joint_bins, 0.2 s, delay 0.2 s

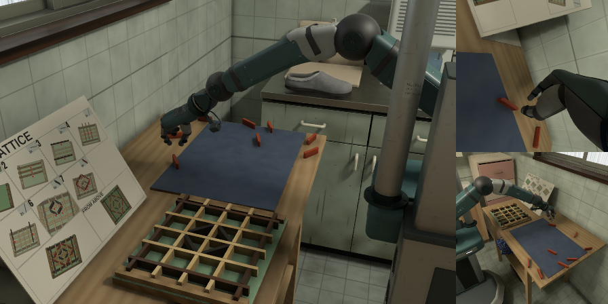R joints -85 50 72 11 -34, 135 745 84, 35 20 -91, -36 93 7, 7, tips 15 31 125, 15 63 126, 6 44 74. Torso joints 545. Base. Camera -953 221 662, 85 28 -45, 32 -95 1

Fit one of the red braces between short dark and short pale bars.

128 135 128 121 128 18 128 128 128 128 128 128 128 128 128 128 128 128 128
